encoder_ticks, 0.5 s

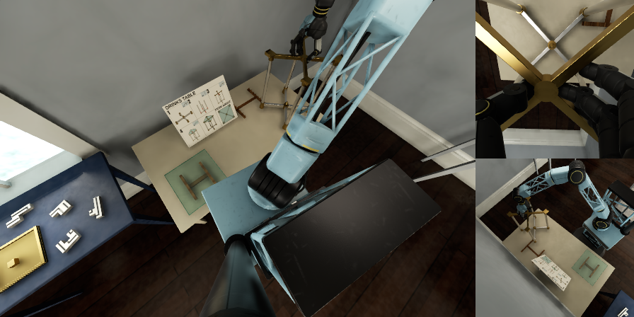R joints 66 36 29 85 -18 64 -43, 561 -537 1071, 0 0 -100, 99 15 0, 27, tips 0 -36 175, 30 38 178, 0 14 174, -30 42 178. Torso joints 487. Base. Camera -8 174 1615, 36 -20 -91, -48 -88 0
2803,2452,2379,3015,1842,2777,1561,27,0,-36,175,30,38,178,0,14,174,-30,42,178,487,0,0,2048

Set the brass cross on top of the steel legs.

2801,2454,2377,3016,1840,2776,1562,31,0,-39,175,30,40,178,0,16,174,-30,44,178,487,0,0,2048
